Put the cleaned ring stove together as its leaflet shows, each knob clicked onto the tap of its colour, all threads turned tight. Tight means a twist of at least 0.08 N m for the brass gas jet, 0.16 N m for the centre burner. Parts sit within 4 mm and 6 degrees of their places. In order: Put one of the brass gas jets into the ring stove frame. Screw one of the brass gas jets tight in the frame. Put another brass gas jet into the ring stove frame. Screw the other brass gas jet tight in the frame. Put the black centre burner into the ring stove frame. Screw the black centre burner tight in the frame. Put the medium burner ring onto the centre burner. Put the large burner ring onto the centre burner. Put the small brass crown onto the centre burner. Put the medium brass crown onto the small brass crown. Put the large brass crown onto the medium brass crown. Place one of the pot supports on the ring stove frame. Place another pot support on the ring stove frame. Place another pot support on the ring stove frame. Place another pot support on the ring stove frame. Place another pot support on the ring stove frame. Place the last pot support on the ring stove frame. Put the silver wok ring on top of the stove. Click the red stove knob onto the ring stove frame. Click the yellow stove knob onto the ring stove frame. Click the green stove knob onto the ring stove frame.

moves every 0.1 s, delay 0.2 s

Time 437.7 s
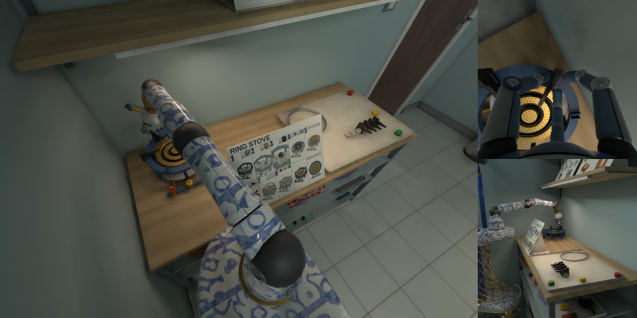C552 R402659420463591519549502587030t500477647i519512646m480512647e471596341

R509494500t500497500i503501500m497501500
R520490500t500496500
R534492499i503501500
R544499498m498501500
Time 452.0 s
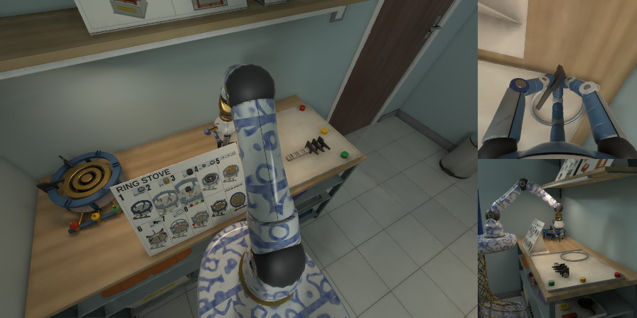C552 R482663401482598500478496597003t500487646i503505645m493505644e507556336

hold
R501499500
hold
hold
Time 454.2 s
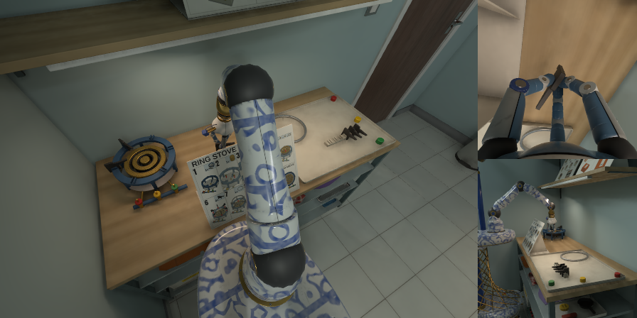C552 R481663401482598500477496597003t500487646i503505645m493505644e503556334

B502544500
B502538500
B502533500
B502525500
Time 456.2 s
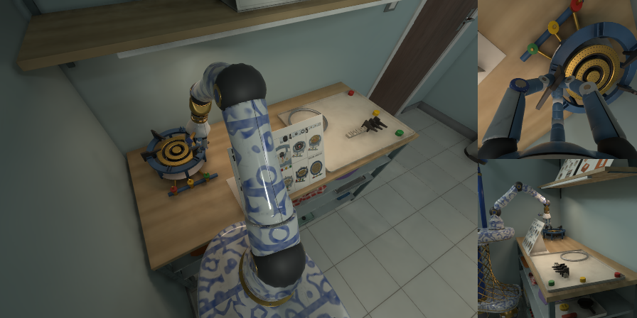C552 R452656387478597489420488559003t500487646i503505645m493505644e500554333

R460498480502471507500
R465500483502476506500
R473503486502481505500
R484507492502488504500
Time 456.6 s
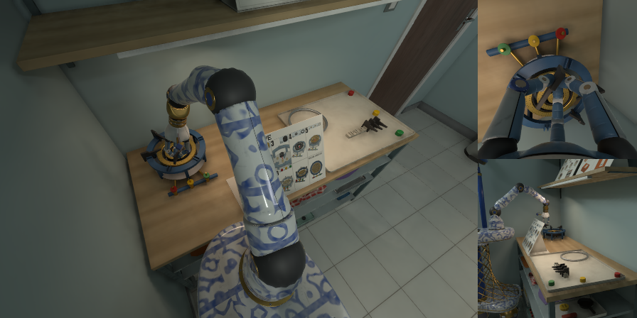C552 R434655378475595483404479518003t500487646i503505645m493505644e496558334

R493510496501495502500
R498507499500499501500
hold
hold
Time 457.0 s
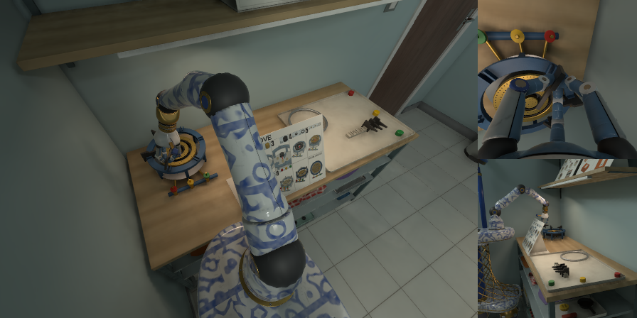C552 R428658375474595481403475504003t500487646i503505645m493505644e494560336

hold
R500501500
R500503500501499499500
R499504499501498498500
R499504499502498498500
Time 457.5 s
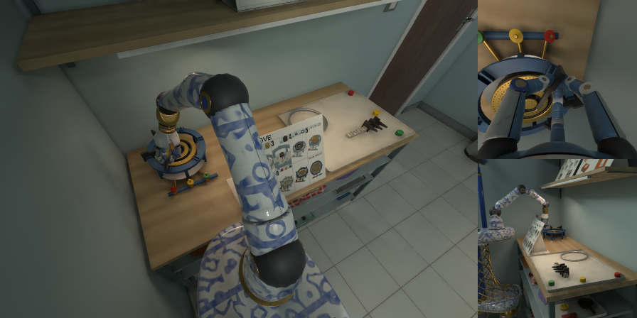C552 R428659375474595481403474504003t500487646i503505645m493505644e494560336

R499504499502499498500
R499504499502499498500
R499504499
R499504499501499499500
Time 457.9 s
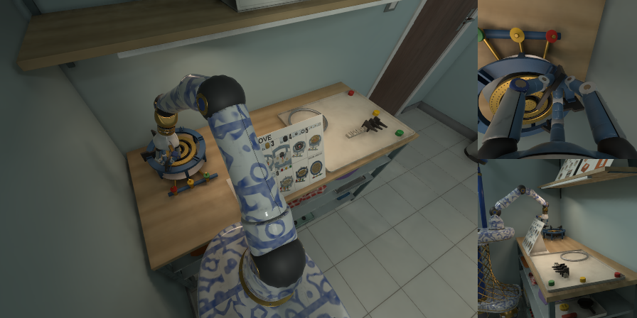C552 R428661374477596483403477501003t500487646i503505645m493505644e492561335

R500504499501499499500
R500504499501499499500
R500503500
R500502500
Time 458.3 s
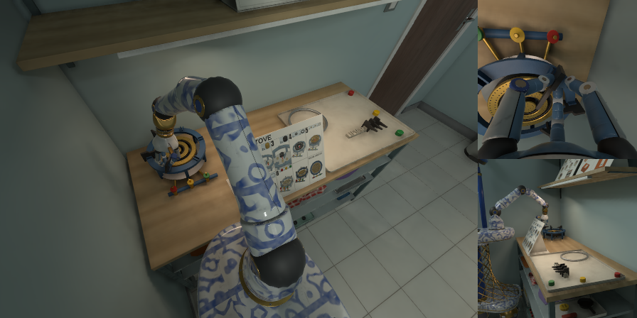C552 R427663374479596484402479499003t500487646i503505645m493505644e491562335

R500502500
R500502500
R500503500
R500503500
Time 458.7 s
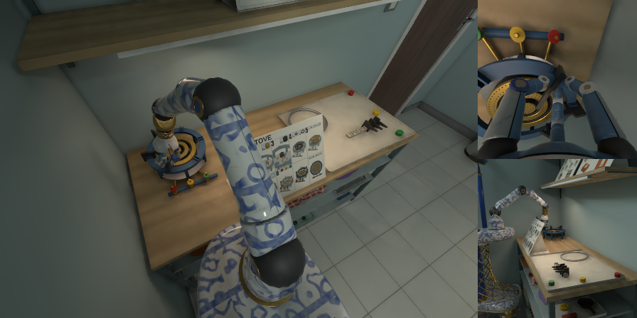C552 R427665374480597484402479499003t500487646i503505645m493505644e491562336

R500499500
Rt500518490
hold
hold
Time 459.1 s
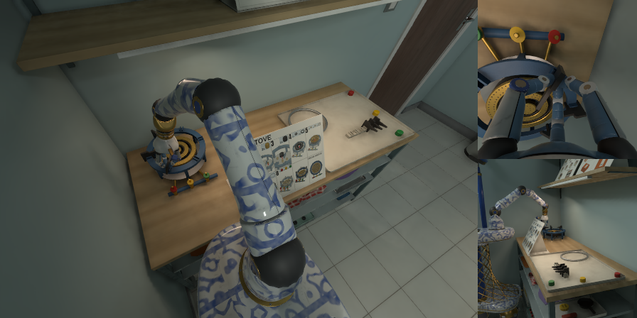C552 R427665374479597484402479499003t500487646i503505645m493505644e491562336

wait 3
R501500499
R502500499
R503500499
R503500500
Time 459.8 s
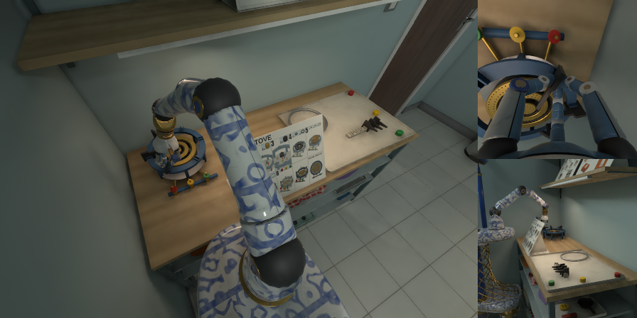C552 R428665374480597484402479499003t500487646i503505645m493505644e491562336

R501501500500500496500
R499501500499500492500
R497503500499500489500
R497504501500500488500
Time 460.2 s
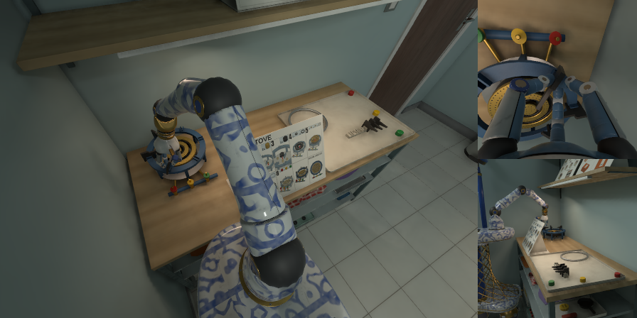C552 R428665374482597484402482499003t500487646i503506645m493506644e489563335

R496504500500499488500
R496504500500499488500
R497504500500500492500
R498503500
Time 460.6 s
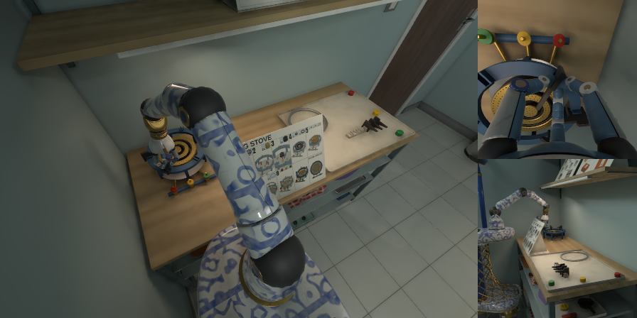C552 R427666374498598483400498498003t500487646i503506645m493506644e480569335

R500501500
hold
R500501500
hold
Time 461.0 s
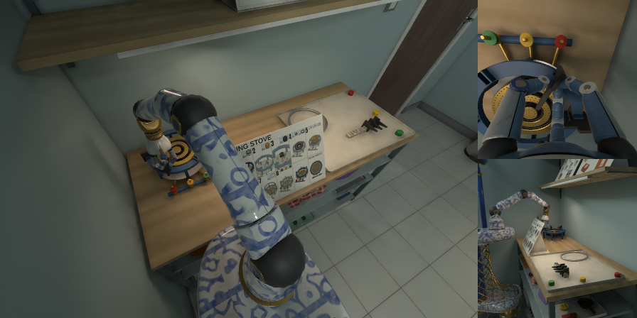C552 R426667374503598483400503498003t500487646i503505645m493505644e478571335

hold
R500500500t500510495i489491492m511493493
Rt500501500i499499500m501499500
R500499500t500499500i501500500m499500500
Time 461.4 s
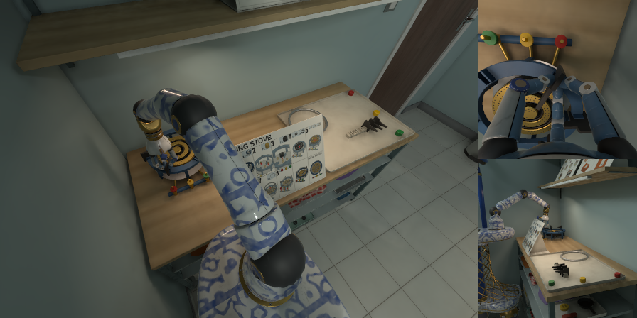C552 R426668374503598483400503498003t500487646i503506645m493505644e478571335

Rt500499500i501501500m499501500
R500499500t500499499i502501499m499501499
R500498500t500498499i502501499m498501499
R500493500t500492500i512505500m492504501
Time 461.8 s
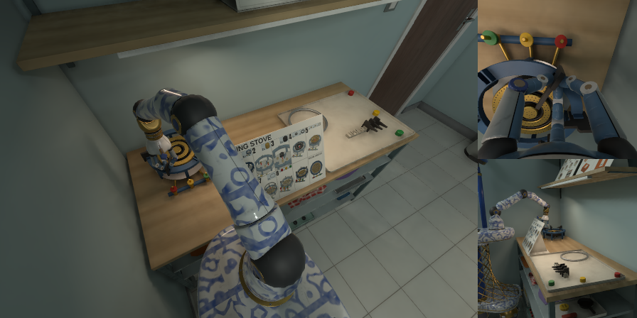C552 R426667374503598483400503498008t500484646i505507646m491507645e478571334

R500489500t500491500i516506500m491504501
R500484500t500494501i512504501m492504502
R500484500t500499500m495502501
R501488500m497501501
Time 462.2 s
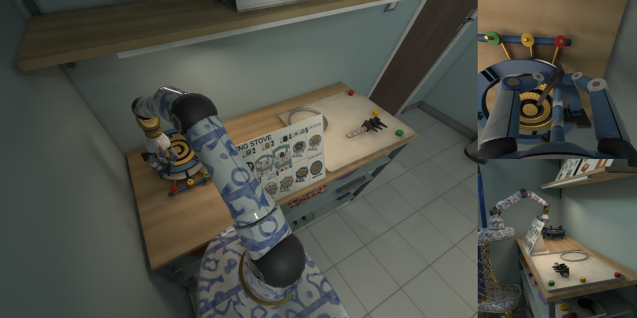C552 R426663374503599483400503498028t500476646i518512645m483510645e479569334

Rt500501500
R500499500
hold
hold
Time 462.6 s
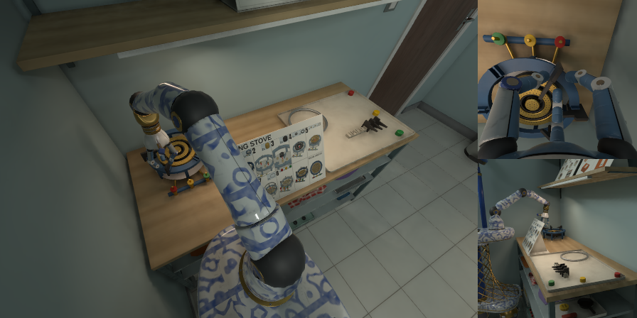C552 R426660374503598483400503498030t500477646i520512646m481511646e479568333

hold
R503490502500501500500t500496500i503501500m497502500
R508482505501504500500
R520485510503510499500t500497500m497502500
R532494516504516499500
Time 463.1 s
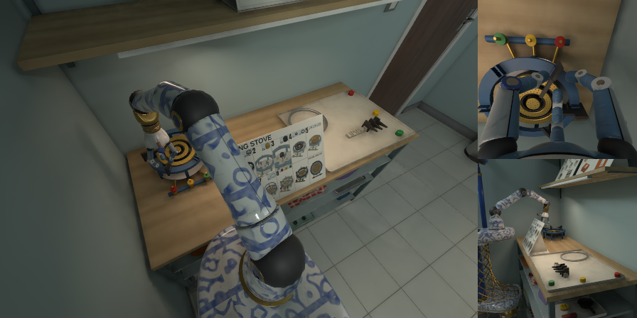C552 R428657375503599483400503501034t500474646i521513646m479512646e481566332

R540501522505521499500
R544504524505524499500
R545507525505525499500
R546508525505525500500
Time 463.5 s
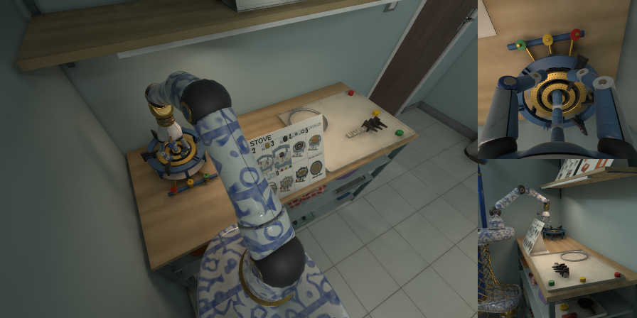C552 R442656383500599489404503528037t500474646i522513646m477513646e488559332

R546509524505525500500
R546508524506525500500
R545508525505525501500
R545509525505525502500
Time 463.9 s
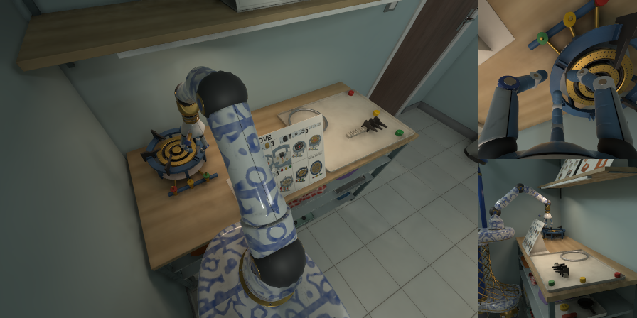C552 R461660394497600497421500561037t500474646i523513646m477513646e495557333

R545509525505525503500
R545508524505524503500
R541507522504522503500
R537507520503520502500
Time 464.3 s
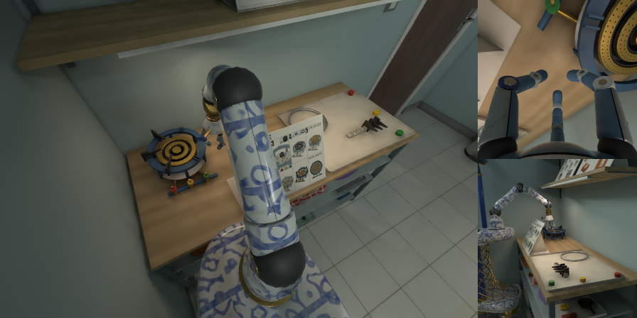C552 R480663404494600505447492585037t500474646i523513646m477513646e503557336

R531506517503517502500
R525505514503514502500
R518504510502511502500
R513502507501507502500
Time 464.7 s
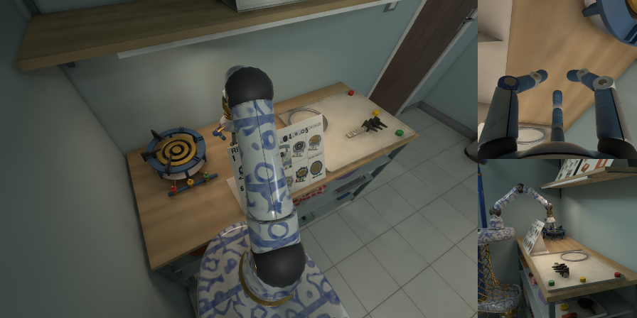C552 R493666412492599511471487595037t500474646i523513646m477513646e507558339

R507501504501504501500
hold
hold
hold
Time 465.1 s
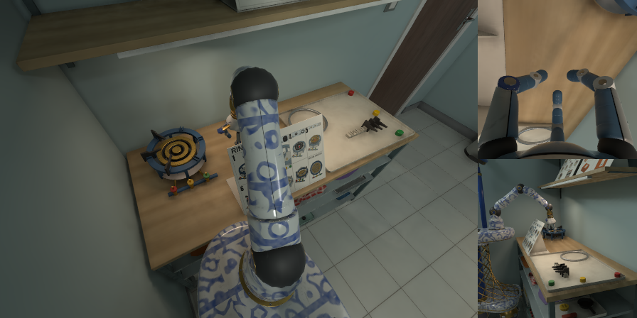C552 R497667414491599513478486596037t500474646i523513646m477513646e509559339

hold
B500498500
B500494500
B499487500
B499479500
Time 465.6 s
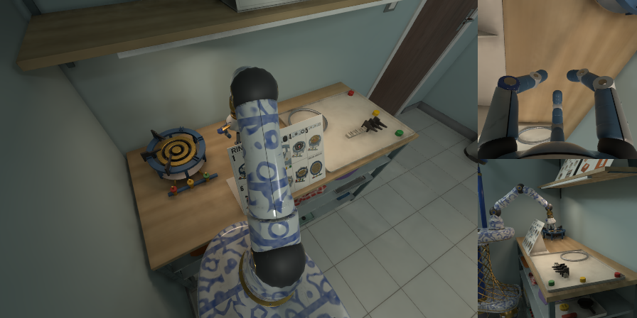C552 R497667414491599513478486596037t500474646i523513646m477513646e509559340

B498471500
B498465500
B498459500
B498454500
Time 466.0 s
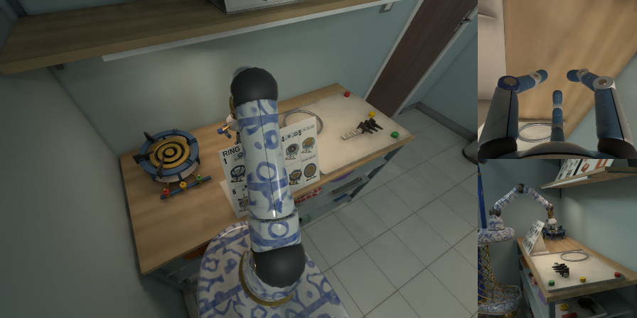C552 R497667414491599513478486596037t500474646i523513646m477513646e509559339

B497450500
B497446500
B497443501
B497441501
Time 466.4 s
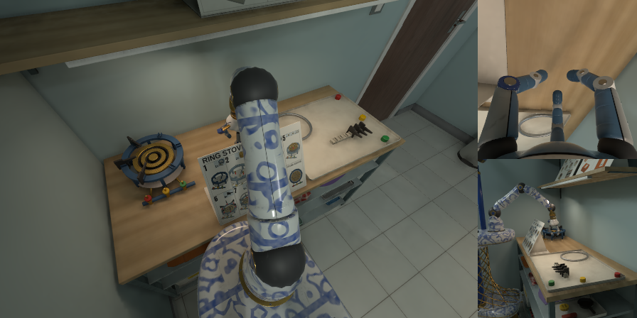C552 R497667414491599513478486596037t500474646i523513646m477513646e509559340

B497441500
B497441500
B497442500
B496444500
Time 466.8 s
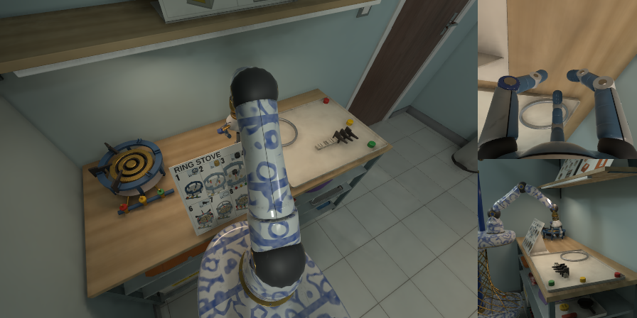C552 R497667414491599513478486596037t500474646i523513646m477513646e509559339

B497448500
B497451500
R500500500 B498457500
B498462500
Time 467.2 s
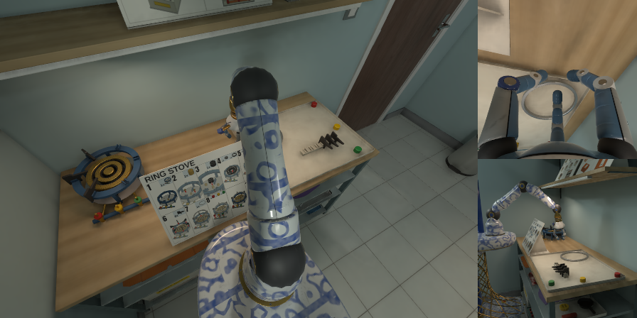C552 R497667414491599513478486596037t500474646i523513646m477513646e509559339

B498468500
B498475500
B499483500
B500490500
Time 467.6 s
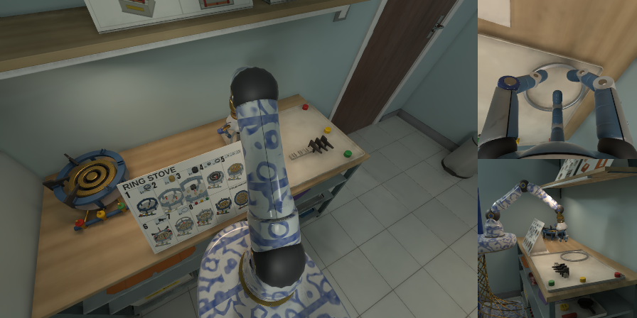C552 R497667414491599513478486596037t500474646i523513646m477513646e509559339

hold
hold
hold
R513500500501505501500
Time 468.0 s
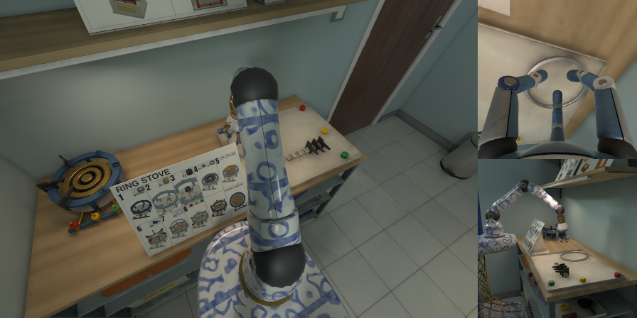C552 R497667414491599513478486596037t500474646i523513646m477513646e509559339

R527500501501511502500
R539500501502516504500
R545500502502519505500
R552500502503521506500
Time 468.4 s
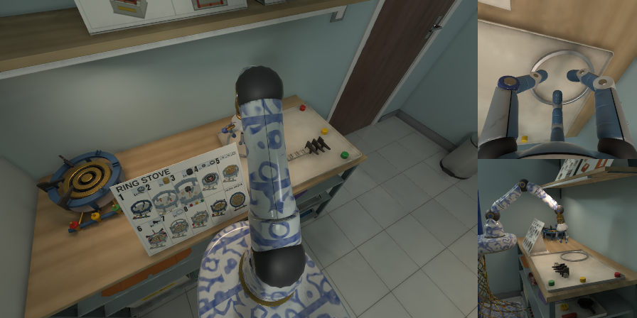C552 R506667414490598515491484598037t500474646i523513646m477513646e514558339

R556500502503522506500
R558501501502523507500
R557501502502523507500
R558500502502523508500
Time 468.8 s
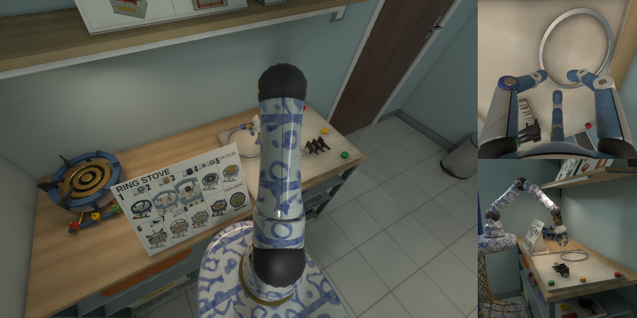C552 R528667416487597522523481595037t500474646i523513646m477513646e526557338

R557500502502523508500
R558500502502523508500
R557501502502523509500
R557501502502522510500
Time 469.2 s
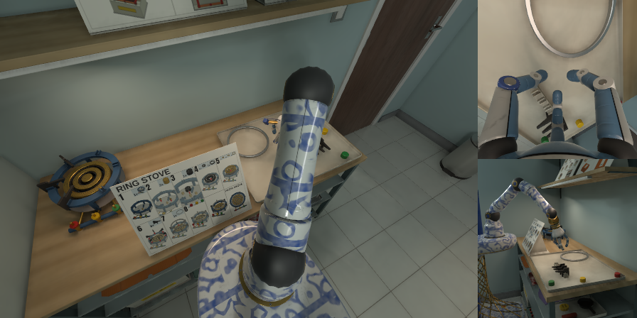C552 R552667417485594529555484582037t500474646i523513646m477513646e539559338

R557501502502522510500
R554502502501521509500
R549503502501519509500
R542505502501516508500
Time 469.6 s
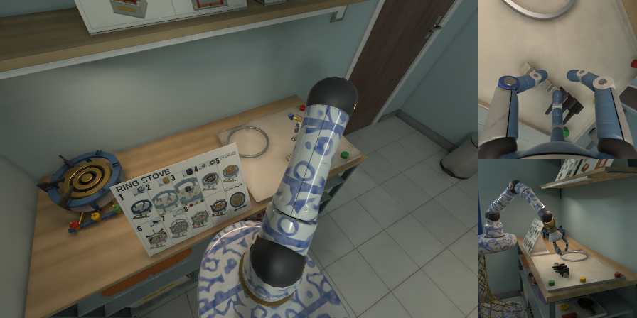C552 R576668418482591536580492560037t500474646i523513646m477513646e552565338

R533507501501512506500
R520510501501508503500
R508511501501504501500
R502508500
